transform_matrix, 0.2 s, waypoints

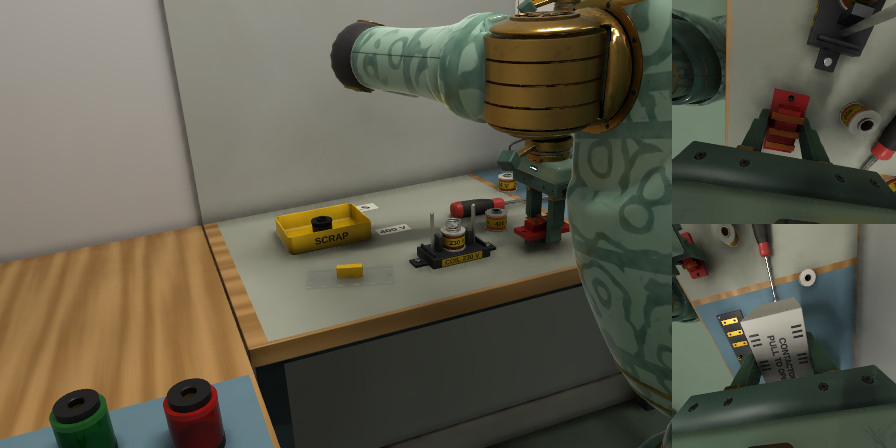R 545 -149 1019, -1 1 -100, 100 0 -1, 54. L 362 27 828, 0 1 -100, 100 0 0, 40. Base. Camera -384 592 1220, 89 -26 -37, -32 -95 -8
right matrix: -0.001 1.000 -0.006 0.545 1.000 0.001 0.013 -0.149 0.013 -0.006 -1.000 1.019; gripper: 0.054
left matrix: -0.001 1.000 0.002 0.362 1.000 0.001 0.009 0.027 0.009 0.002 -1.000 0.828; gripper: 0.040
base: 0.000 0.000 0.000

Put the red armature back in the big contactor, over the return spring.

right matrix: -0.001 1.000 -0.005 0.545 1.000 0.001 0.013 -0.149 0.013 -0.005 -1.000 1.020; gripper: 0.044
left matrix: -0.001 1.000 0.004 0.362 1.000 0.001 0.009 0.026 0.009 0.004 -1.000 0.863; gripper: 0.035
